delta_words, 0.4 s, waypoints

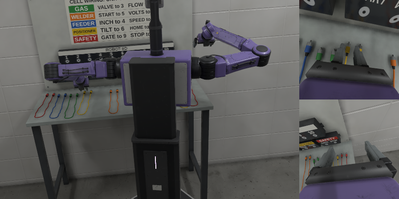R 306 520 1977, -7 59 81, 100 0 8, 94. L -490 785 1995, -6 71 71, 100 0 8, 31. Base. Camera 1628, -2 41 91, 100 6 0

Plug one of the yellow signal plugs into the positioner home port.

R right 0 L left 3 down 23 away 11 cw 1 B500500500
